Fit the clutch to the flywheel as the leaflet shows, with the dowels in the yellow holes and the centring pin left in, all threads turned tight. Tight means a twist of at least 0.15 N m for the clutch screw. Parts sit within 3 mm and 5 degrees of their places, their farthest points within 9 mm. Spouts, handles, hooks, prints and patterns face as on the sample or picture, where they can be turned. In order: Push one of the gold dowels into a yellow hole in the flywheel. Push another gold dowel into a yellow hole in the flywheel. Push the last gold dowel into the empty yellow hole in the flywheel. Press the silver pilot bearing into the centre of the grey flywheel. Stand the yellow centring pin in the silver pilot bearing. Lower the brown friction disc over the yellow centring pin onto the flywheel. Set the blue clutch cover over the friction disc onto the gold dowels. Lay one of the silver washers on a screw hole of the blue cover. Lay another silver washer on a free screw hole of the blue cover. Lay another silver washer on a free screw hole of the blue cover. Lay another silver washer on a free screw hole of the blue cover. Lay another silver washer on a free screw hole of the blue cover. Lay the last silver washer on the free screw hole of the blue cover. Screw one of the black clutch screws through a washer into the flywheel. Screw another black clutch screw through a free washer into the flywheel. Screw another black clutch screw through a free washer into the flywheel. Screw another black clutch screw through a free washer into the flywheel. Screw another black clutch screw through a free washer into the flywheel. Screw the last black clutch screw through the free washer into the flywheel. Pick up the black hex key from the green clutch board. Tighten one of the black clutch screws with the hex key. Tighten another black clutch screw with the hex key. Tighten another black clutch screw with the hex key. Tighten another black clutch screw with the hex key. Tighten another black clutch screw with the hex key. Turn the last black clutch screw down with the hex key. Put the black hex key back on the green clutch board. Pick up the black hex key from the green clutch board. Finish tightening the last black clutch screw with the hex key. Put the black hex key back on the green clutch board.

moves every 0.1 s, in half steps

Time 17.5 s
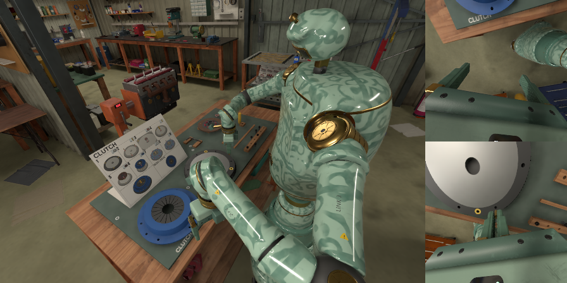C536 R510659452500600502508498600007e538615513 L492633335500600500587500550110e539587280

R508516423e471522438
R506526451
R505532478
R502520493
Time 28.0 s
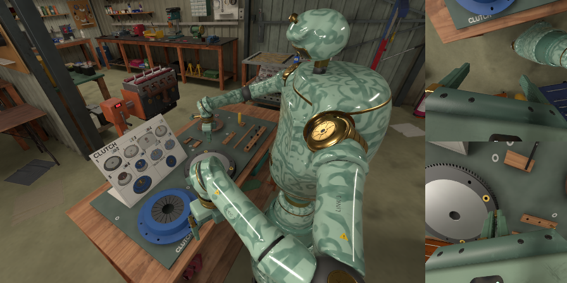C536 R483660478501600501508499600007e541611520 L492633335500600500587500550110e539587280

R467526473
R487530490
R497520497
R500508500
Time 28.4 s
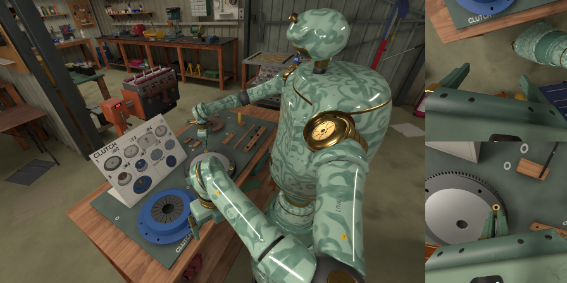C536 R478665474500600501508499600007e538614514 L492633335500600500587500550110e539587280

hold
hold
R501506502
R501514502
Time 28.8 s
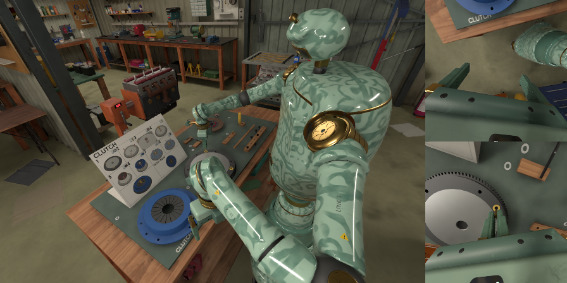C536 R478666475500600501508499600007e538614514 L492633335500600500587500550110e539587280

R501516502
R501514502
R500510500
R500506500
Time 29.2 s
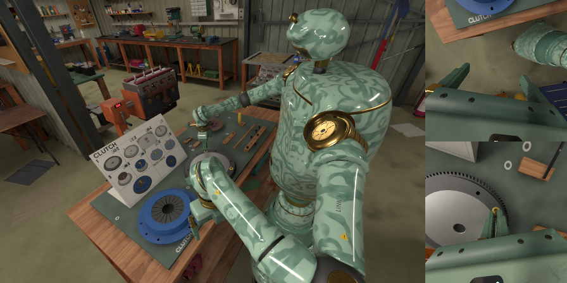C536 R478669475500600501508499600007e539616513 L492633335500600500587500550110e539587280

R502504499
R502506499
R501508502
R501508502
